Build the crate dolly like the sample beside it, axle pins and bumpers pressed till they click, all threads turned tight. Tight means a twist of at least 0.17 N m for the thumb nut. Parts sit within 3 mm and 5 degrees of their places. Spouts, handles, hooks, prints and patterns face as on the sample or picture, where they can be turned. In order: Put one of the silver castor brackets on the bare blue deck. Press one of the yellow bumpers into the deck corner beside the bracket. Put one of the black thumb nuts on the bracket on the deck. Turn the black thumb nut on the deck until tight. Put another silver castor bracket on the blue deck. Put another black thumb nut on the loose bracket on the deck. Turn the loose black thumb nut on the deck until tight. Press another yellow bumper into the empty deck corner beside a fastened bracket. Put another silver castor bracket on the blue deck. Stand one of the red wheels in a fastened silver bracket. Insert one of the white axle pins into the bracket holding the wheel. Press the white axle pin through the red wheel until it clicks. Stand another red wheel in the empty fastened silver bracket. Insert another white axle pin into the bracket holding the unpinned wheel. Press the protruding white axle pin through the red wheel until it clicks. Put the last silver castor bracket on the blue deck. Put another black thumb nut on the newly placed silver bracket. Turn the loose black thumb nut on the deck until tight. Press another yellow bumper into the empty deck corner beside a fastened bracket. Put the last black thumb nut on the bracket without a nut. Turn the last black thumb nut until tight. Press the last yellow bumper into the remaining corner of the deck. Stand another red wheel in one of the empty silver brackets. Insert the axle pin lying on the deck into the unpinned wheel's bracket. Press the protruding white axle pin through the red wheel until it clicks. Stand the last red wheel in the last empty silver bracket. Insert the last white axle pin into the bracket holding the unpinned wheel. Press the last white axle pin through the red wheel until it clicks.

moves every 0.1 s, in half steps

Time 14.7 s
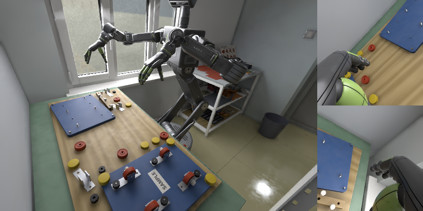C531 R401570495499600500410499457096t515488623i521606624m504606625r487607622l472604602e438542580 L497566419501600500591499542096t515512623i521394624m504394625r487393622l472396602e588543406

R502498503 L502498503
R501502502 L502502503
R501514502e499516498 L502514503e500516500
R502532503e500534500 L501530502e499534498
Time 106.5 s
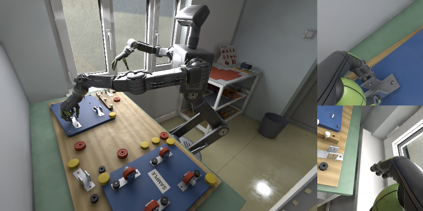C531 R428596546500600500405500469096t515488623i521606624m504606625r487607622l472604602e506567604 L392626410504600500574497567024t515473624i522435625m506435626r490457556l478458551e482565404

L502498499t501482495i500509498m500509497
L502498499500502500500t501500500i500501500m500501500
Lt500502500i500498500m500498500
L504498500500500500500t500503500i499496500m500496500
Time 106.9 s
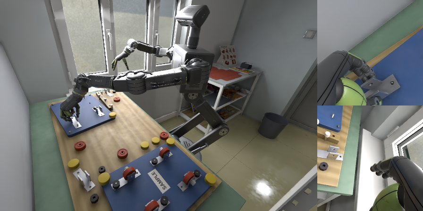C531 R428596546500600500405500469096t515488623i521606624m504606625r487607622l472604602e506567604 L391626410504600500574497567028t515476624i523433625m506434626r490457556l478458551e482565404

Lt500507499i500491499m500490499r500501502l500501501
L503496498t500506500i500492500r500502506l501503503
L502488499t500503500i501496500m500495499r500501504l500502504
L503476498r500501503l500500505
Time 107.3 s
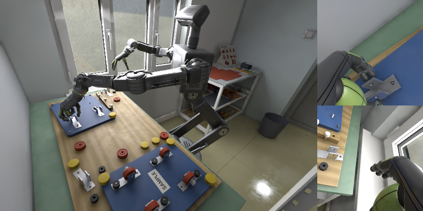C531 R428596546500600500405500469096t515488623i521606624m504606625r487607622l472604602e506567604 L391625410504600500574497567042t515482624i523425625m506425625r490459560l478460554e482565404

L509466492500502500500t500499500m500501500r500501505l501500504
L515460482500504500500t500498500m501500500r500501506l501501505e507474465
L522460468501506502500t500493500i500502500m500502500r500500503l501501502
L532464452501508502500t500499500i500499500m500499500r500500502l500500502
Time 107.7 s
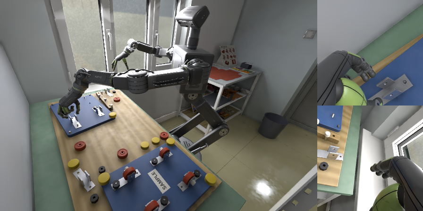C531 R428596546500600500405500469096t515488623i521606624m504606625r487607622l472604602e506568603 L395617406503600500577498564036t515478624i523427625m506426625r490460565l479461559e484560396

L541472437500512500500t500494499i500503500m500503500r500499500l501500500
L550482425500516500500t500502500i500501500m500501500r500500501l500500501
L556492419503518501500i500501500
L558498415503518501500i500499500e564496416
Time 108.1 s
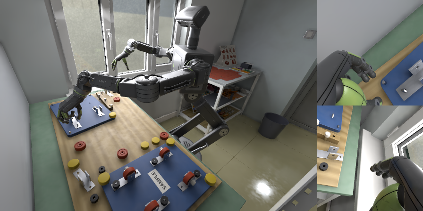C531 R428596546500600500405500469096t515488623i521606624m504606625r487607622l472604602e506568603 L406614389503600500584498555036t515478624i523428625m506427625r490460566l478461560e495559376

Re500496500 L559498412500516500500e569494425
L560498414500516500500t500501500e570494434
L558498415501518502500
L558500415500518500500
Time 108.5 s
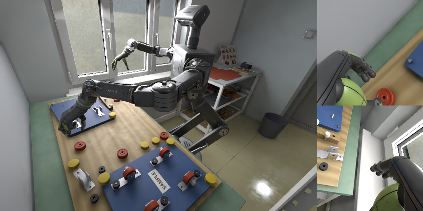C531 R428596546500600500405500469096t515488623i521606624m504606625r487607622l472604602e506567604 L416614373502600499589498545038t515479624i524427625m506427625r490460566l478461560e511557361

L557498413500518500500
L557498413501518502500
L560498414501516502500
L560498414500516500500
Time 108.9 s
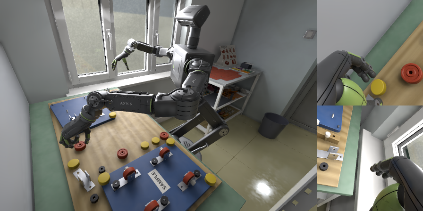C531 R428596546500600500405500469096t515488623i521606624m504606625r487607622l472604602e506567604 L430614352502600499595499531038t515479624i524427625m506427625r490460566l478461560e527558352

L558498415500518500500
L558498415500518500500
L557498416501518502500
L557502416501518502500
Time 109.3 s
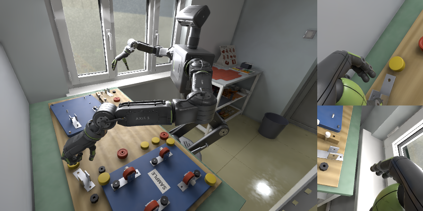C531 R428596546500600500405500469096t515488623i521606624m504606625r487607622l472604602e506567604 L443615333501600500598499518038t515479624i524427625m506427625r490460566l478461560e540558348

L556510419498516501500
L553518425498516501500
L543524436500514500500
L536528448500512500500e500502500
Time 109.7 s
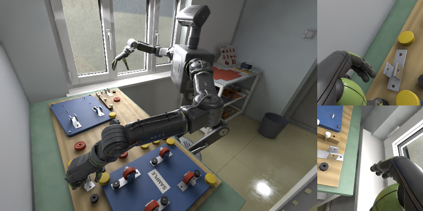C531 R428596546500600500405500469096t515488623i521606624m504606625r487607622l472604602e506567603 L452618319500600500600500509038t515479624i524427625m506427625r490460566l478461560e545559347

L526526463498508501500
L518522475498506501500
L510514489
hold
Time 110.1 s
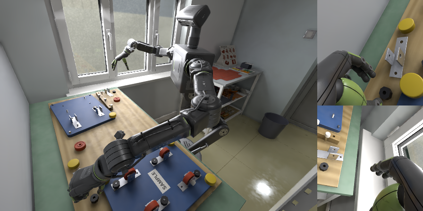C531 R428596546500600500405500469096t515488623i521606624m504606625r487607622l472604602e506567603 L456624313500600500600500504038t515480624i524427625m506427625r490460566l478461560e544560347

hold
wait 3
L502496503
L503496505
L502496503
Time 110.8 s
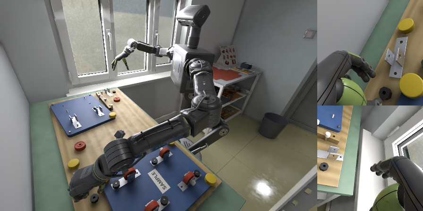C531 R428596546500600500405500469096t515488623i521606624m504606625r487607622l472604602e506567603 L456624313500600500600500504038t515480624i524427625m506427625r490460566l478461560e545560347

hold
hold
L501506502
L502516503
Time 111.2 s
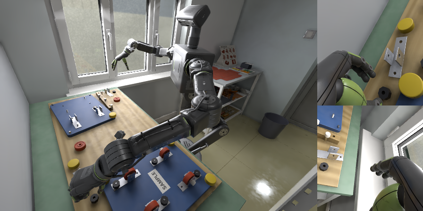C531 R428596546500600500405500469096t515488623i521606624m504606625r487607622l472604602e506567603 L456625313500600500600500504038t515480624i524427625m506427625r490460566l478461560e544560347

L502526503499498498500
L503532501
L503532501
L501530502
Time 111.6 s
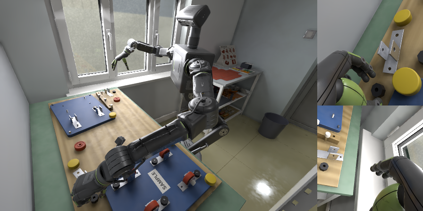C531 R428596546500600500405500469096t515488623i521606624m504606625r487607622l472604602e506567603 L456632313501600500600499505038t515480624i524427625m506427625r490460566l478461560e543562348

L501522502
L501514502
hold
hold
